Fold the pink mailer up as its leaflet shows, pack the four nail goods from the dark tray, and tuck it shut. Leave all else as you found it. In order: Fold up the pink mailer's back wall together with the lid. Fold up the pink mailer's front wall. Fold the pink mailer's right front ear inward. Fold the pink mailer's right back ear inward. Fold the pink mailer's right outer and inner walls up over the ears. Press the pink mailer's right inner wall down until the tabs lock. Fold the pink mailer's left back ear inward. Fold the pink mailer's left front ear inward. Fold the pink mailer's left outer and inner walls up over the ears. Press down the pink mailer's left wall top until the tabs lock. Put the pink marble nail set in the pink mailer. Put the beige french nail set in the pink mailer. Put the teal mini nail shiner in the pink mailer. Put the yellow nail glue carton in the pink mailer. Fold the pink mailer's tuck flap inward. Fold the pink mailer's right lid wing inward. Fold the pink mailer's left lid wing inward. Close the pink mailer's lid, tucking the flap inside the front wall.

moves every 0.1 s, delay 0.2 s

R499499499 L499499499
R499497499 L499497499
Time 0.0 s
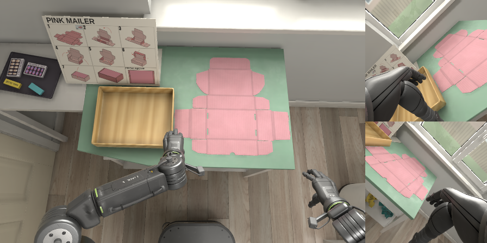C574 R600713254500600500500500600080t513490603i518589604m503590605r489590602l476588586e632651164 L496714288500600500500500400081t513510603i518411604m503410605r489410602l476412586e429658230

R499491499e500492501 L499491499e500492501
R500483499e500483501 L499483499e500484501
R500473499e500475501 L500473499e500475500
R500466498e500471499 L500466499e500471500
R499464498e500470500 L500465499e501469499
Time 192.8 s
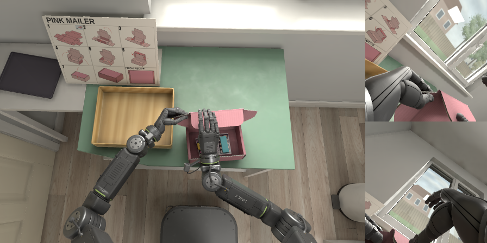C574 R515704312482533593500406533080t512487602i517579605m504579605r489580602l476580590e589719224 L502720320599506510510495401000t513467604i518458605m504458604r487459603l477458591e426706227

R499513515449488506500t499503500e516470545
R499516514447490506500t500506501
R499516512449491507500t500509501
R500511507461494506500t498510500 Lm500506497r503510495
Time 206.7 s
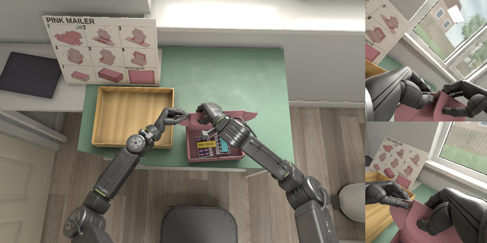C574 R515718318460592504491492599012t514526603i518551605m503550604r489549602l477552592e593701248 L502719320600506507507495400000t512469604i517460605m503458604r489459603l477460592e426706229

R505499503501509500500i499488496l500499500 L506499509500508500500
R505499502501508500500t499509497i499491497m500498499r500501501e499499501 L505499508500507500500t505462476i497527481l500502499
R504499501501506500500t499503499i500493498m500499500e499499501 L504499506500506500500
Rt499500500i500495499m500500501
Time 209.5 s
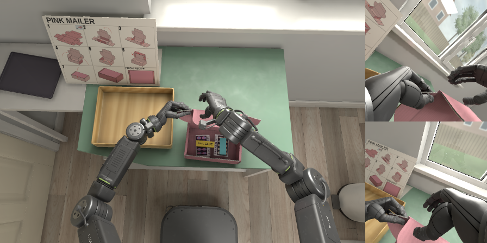C574 R517705322461592510504491600042t512511605i518566606m503567605r490567602l477568592e591695254 L505719324600505494494495400000t512468604i518459605m503458604r489460602l477460591e431705236

R507499495500499501500t500503500i500497500m500497500r500497500l500498500e510498498
R524499482501497505500t501507499i500496499m501498499e537498488
R543499469503494509500t501500500i500499500m500499500r499500500l500501500e562501472
R560499463503491513500t500499500i500499500m500499500r499500500l500499500
R570498465504489515500t500499500r500499500e578501444
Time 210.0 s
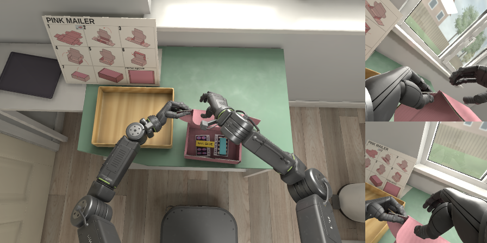C574 R520705320459591510503491600035t513516604i518563605m503565605r490565602l477566592e599695251 L505720324600505494494495400000t513468604i518459605m503458604r489460602l477460591e431705236

R575498474504488516500r500499500e575493440
R578498484504488516500
R579498493504489516500
R578498501503490518500
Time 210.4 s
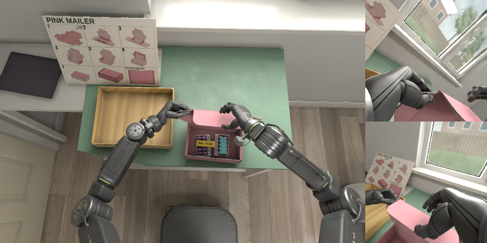C574 R540705310445583508494486599036t513515604i518563605m503564605r489564602l477566592e623694233 L505719324600505494494495400000t512468604i518459605m503458604r489460602l477460591e431705236

R571501510500493526500 Lm501503499r502506497l499502499
R563506518497496535500e507507477
R554512522495498541500
R546516521495501543500 Lr501505498
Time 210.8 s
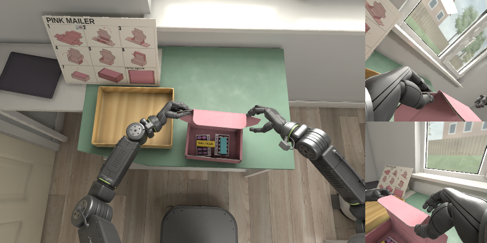C574 R562705309428570502485483597036t513515604i518563605m503564605r489564602l477566592e635687221 L505719324600505494494495400000t513468604i518459605m504458604r489460602l477460591e431705236

R538518515496509539500
R532520508496518533500
R527522502495529524500
R524522498493536518500
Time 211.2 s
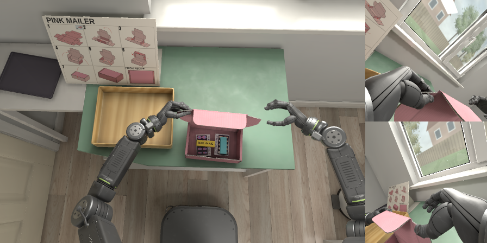C574 R576708316406533502496483598036t513515604i518563605m503564605r489564602l477566592e627700218 L505720324600506494494495400000t513468604i518459605m504458604r490459603l477460591e431705236

R520523496492541513500
R515522495491543511500
R509519495491544510500e520483483
R505517494491544509500e521478499
